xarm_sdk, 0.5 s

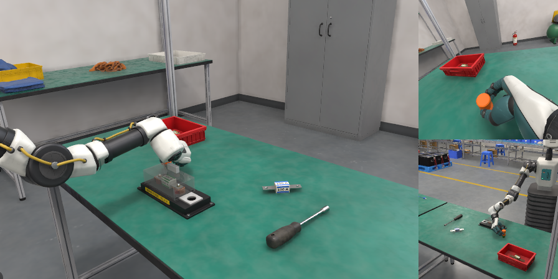R 671 -248 42, 19 74 -64, 97 -24 0, 20, tips 15 29 124, 23 61 126, 6 67 125, -10 40 59, -21 40 53. Base. Camera -160 -979 513, 78 52 -35, 54 -84 -4
arm.set_servo_cartesian([670.9, -247.9, 42.0, -179.7, -49.9, 75.6])
arm.set_gripper_position(177)
arm.move_thumb(14.8, 29.1, 124.4)
arm.move_index(23.1, 61.3, 125.5)
arm.move_middle(6.4, 66.9, 125.2)
arm.move_ring(-9.5, 40.3, 59.3)
arm.move_little(-21.2, 40.4, 53.5)
base.move(0.0, 0.0, 0.0)

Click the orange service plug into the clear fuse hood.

arm.set_servo_cartesian([666.4, -254.9, 101.3, -179.7, -49.9, 75.6])
arm.set_gripper_position(43)
arm.move_thumb(17.7, 54.9, 114.5)
arm.move_index(22.0, 47.1, 120.8)
arm.move_middle(5.9, 55.7, 121.6)
arm.move_ring(-10.5, 42.0, 56.6)
arm.move_little(-21.2, 41.4, 51.4)
base.move(0.2, 0.2, 0.0)
